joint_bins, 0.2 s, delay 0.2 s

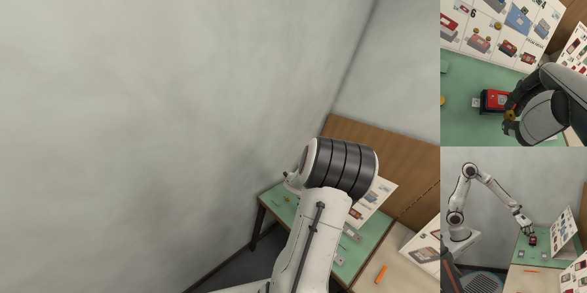R joints 36 23 121 -79 42 108, 428 -401 84, -1 -2 -100, -11 -99 2, 15, tips 22 47 176, 34 83 177, 8 83 178, -14 60 80, -31 60 72. Torso joints 556. Base. Camera 29 140 840, 82 -14 -56, -17 -99 0

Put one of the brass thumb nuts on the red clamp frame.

145 129 127 110 104 129 1 128 128 128 128 128 128 128 128 128 128 128 128 128 128 128 128 128 128 128
